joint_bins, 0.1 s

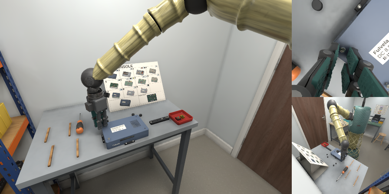R joints 114 22 36 87 122 51 134, 836 -164 63, -1 -1 -100, -100 2 0, 17. Torso joints 664. Base. Camera 329 110 472, 57 -70 -44, -77 -63 1

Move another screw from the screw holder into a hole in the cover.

132 132 125 133 128 127 133 38 128 128 128 128
